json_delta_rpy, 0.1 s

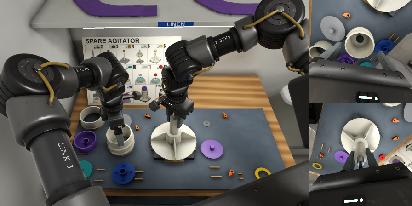R 516 -14 149, 1 -1 -100, 89 46 0, 33. L 574 180 120, 0 0 -100, -100 9 0, 110. Base. Camera 27 221 814, 65 -22 -73, -34 -94 -2

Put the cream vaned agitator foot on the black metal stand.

{"right": {"position": {"x": 0.0, "y": -0.1, "z": 1.0}, "grip": 0.20}}
